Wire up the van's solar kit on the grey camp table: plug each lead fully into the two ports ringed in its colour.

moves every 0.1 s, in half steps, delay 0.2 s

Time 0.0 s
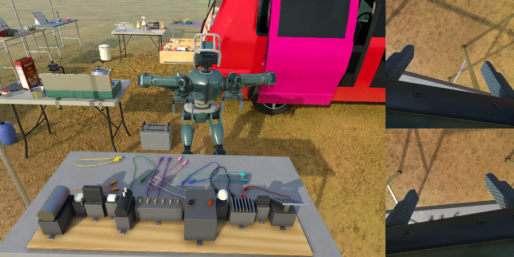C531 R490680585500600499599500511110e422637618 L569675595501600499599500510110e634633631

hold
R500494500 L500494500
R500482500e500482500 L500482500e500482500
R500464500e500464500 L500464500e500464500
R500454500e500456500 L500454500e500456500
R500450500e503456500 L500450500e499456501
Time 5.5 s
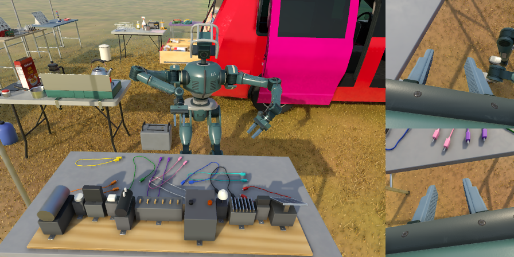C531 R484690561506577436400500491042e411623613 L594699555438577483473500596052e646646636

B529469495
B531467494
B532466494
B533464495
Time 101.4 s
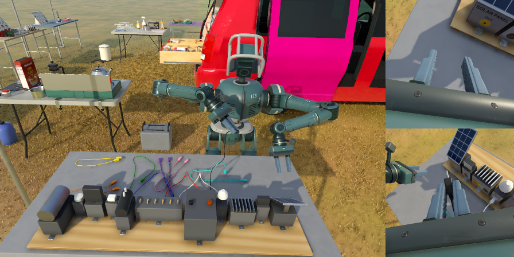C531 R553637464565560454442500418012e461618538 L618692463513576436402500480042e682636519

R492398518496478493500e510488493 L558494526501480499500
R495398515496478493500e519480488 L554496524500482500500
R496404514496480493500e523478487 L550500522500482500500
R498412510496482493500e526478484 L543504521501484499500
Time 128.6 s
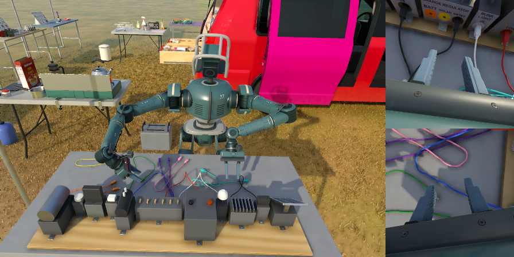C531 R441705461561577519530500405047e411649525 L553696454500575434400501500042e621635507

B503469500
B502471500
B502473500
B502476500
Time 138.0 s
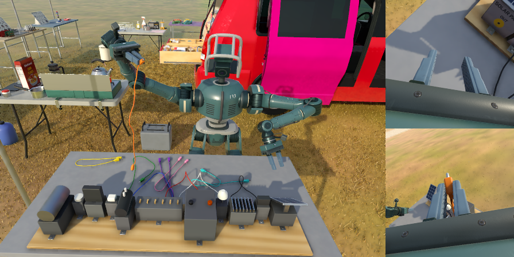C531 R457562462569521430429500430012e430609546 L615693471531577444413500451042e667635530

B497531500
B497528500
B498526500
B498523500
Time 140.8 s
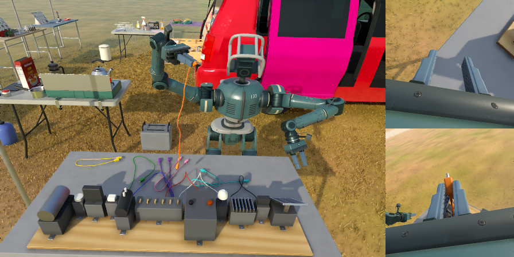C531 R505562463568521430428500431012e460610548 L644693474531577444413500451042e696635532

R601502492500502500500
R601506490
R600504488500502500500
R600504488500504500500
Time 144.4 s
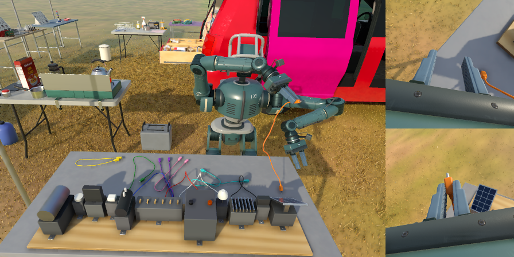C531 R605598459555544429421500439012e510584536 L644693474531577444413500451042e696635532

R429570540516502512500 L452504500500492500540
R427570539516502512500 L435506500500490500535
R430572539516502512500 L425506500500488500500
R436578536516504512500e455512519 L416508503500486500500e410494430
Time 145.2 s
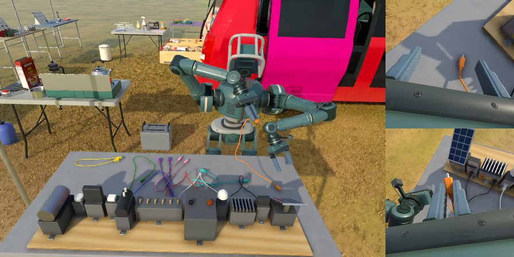C531 R574631476542568440418500442012e484588544 L621695474538577448420500441090e672634512

R481564512510502508500 L445506501501492501500e434484481
R488536508 L469502501e461480492
R497512503501500501500 L490500501499498501500e487494498
hold
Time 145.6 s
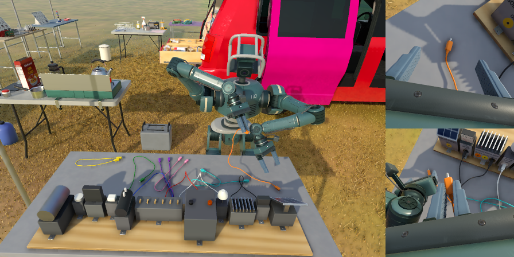C531 R567648480537576446418500443012e481590543 L606696474542577452425500434090e655633505

hold
hold
hold
hold
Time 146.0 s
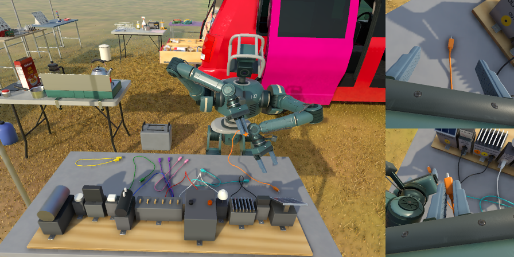C531 R567649480536577447418500443012e481591543 L605696474542577452425500434090e654633504

hold
hold
L511510485501498499460
L521524470501496499460
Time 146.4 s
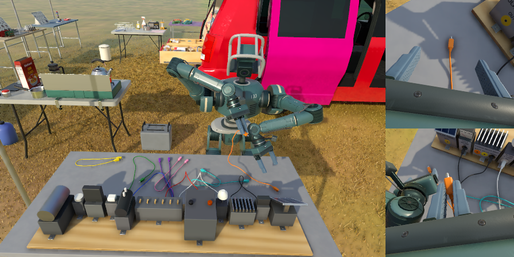C531 R567649480536577447418500443012e481591543 L605696474542577452425500434090e654633504

L527536465500496500460
L527544465500494500460
L524552467500494500460
L520554474499496499465
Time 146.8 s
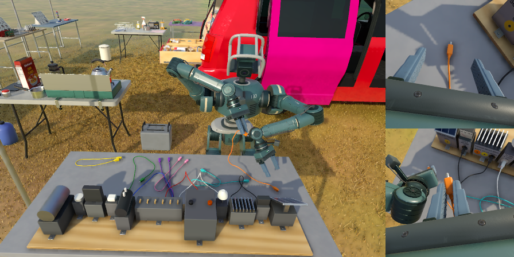C531 R567649480536577447418500443012e481591543 L609701469544577453427500432071e656635504

L512552484499496499500
L508548490500496500500
L505540493
L502534496499498501500
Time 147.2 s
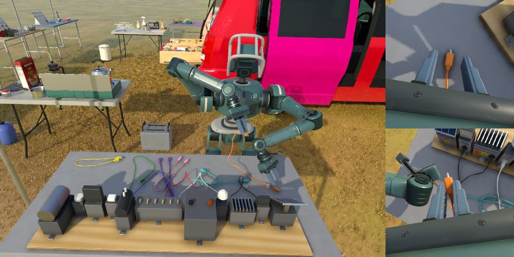C531 R567649480536577447418499443012e481591543 L613712463546576455430501429035e656642504

L500526500
L501518501500500500500
L500508500
L500504500
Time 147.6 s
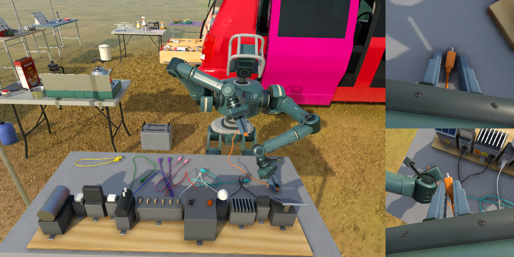C531 R567649480536577447418500443012e481591543 L614720462547576455431500428027e655647503

hold
hold
L500504500501500501473
hold
hold
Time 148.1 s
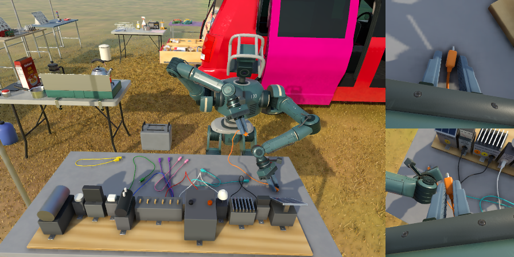C531 R567649480536577447418499443012e481591543 L614721462547576455431500428026e654648503

L503504500501500499500
hold
hold
R489502499500502500500 L501488501e500486500
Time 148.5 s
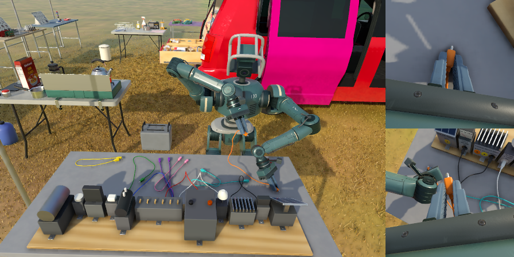C531 R567649480536577447418500443012e481591543 L613721462546576455431500428012e654648503

R468508497500506500500e467524500 L501462501501504499500e508468503
R445514496500510500500e450540502 L496432501500508500500e517454507
R430518494501512499500e443548508 L491412505500514500500
R425518492500514500500e441546515 L487402509500518500500
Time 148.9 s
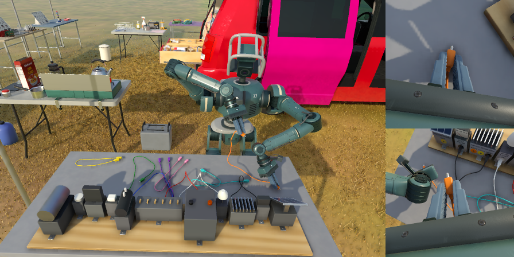C531 R562650480535577446416500446012e478592543 L614716463546576455429500429012e655644503

R420522492500514500500e444546521 L480400510500518500500
R417526489500516500500e442556520 L471400513499518499500
R416528484500516500500 L464402514499520499500
R419530482499516501500 L457408515500520500500
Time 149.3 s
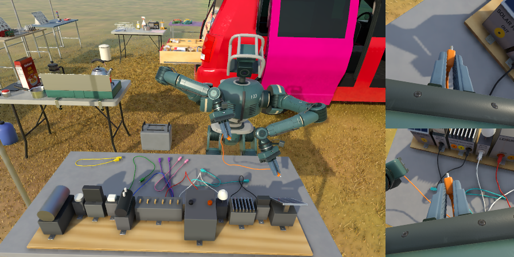C531 R545655478530576443411500455012e465603546 L610694465539576449420500439012e659632506

R423534478499516501500e461554519 L448412514500520500500
R428538474500516500500e465558512 L437418511500520500500
R429544470500516500500e471556510 L426426508500520500500
R437548466499514501500e480548505 L415444501497520500500
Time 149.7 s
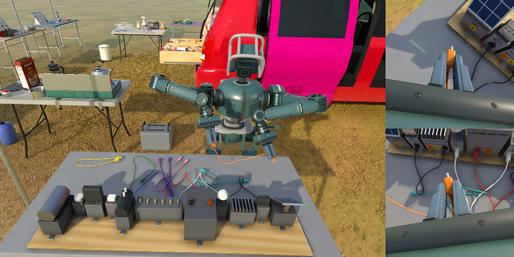C531 R528662473522576439406500466012e455615551 L599674468531576443412500453012e657621509

R443552460499514501500e489534499 L406468491497520500500
R453558457499516499500 L408500476499520501500
R461562454499516499500e501530477 L420536462499520501500
R471564453499516501500 L440564452499520501500
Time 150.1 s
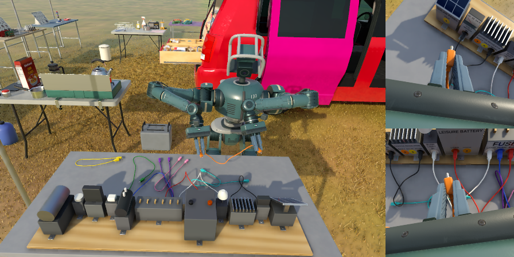C531 R514673465515576436403500476012e451626552 L580663468522575438406500466012e645615508

R480568451499516501500 L457580447499520501500
R488568451497514500500 L474588445499522501500
R494568452499514499500 L489592446499522501500
R499564455500514500500 L497592446499520501500
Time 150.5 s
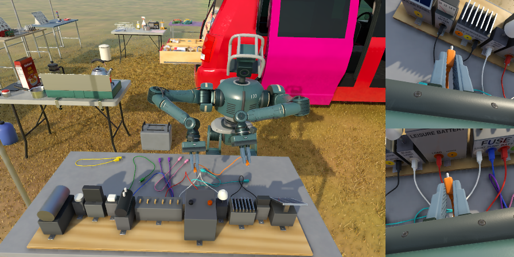C531 R509688454508575435401500488012e452631545 L568677457513575435402500481012e635623504

R502558460499514501500 L503588449499518501500
R502552466499510501500e528514459 L506580456500516500500e503544492
R503548470499508499500e524512464 L508572464500514500500e502536496
R503540476 L506560471
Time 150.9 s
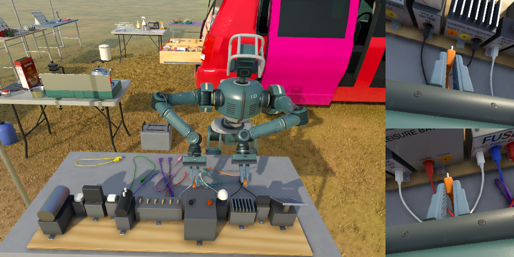C531 R509702445501575434400500498012e458635534 L567696446503575434400500495012e635635501

R501534480 L504550475500504500500
R501522486 L501532483
R500510494 L502514493
R500502500
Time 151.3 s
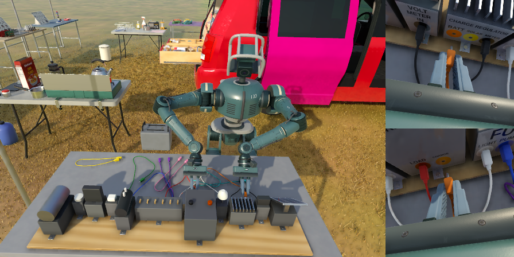C531 R509710440500575434400501501012e462638528 L567708439499575434400500501012e635643501

hold
hold
hold
R502504496 L500504497
R506512489499502501500 L498512491499500501500
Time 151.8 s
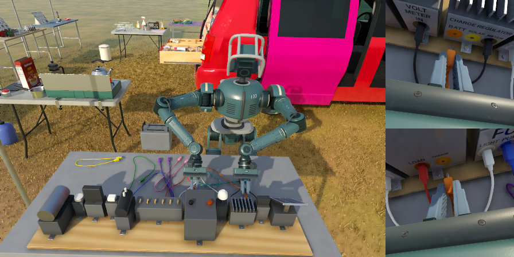C531 R509711439500575434400501500012e463639527 L567709439499575434400500501012e634644501

R507514483 L496516487497500500500
R504508480 L498510483
R501504483 L498502483
R499500487 L501500486
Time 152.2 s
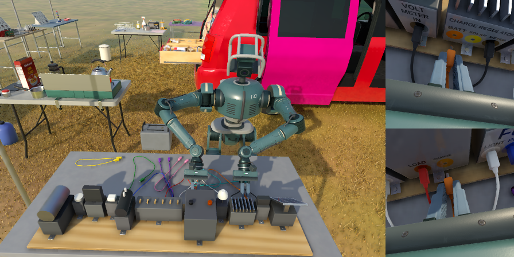C531 R510713437499574433400500501012e465640525 L567712436499574433400500501012e633646501

R501500489 L501500489
R501500489 L499500487
R499500487 L499500487
R499500487 L499500487
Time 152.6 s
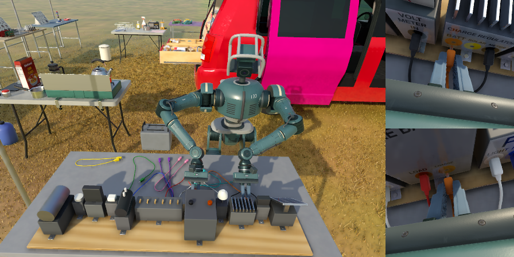C531 R510714434499574433400500501012e467640523 L567712433499574433400500501012e632647501

R501500486 L499500484
R501498480 L501498480
R500498476 L501498475
R500500476 L503500470
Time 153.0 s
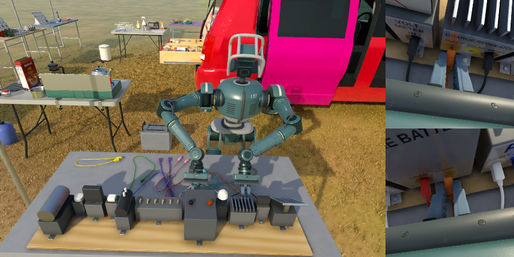C531 R510713432499575434400500502012e468641522 L567712431499575434400500501012e631648501

R500500473 L502500466
R500500473 L503500465
R500500470 L502500463
R500500467 L502500463
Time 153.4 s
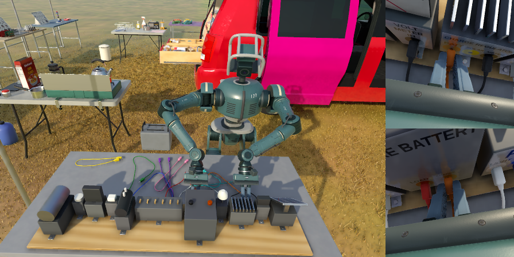C531 R510713430499575434400500502012e470641521 L567712431500576435400500501012e630648501

hold
hold
L502500460493500501500
L502496458500500503500
L502494458504500502500
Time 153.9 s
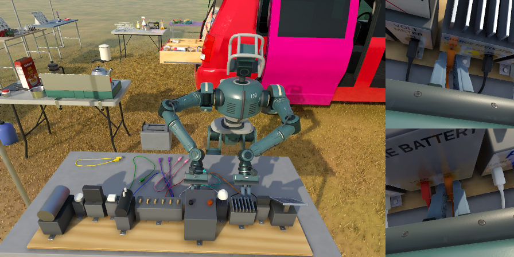C531 R510713430499576435400499501012e470641521 L567712431500576436400500501012e629648501

L504496456497500503500
L502500455486500502500
L502504455479500503500
R500500465494500500500 L504508453476500503500
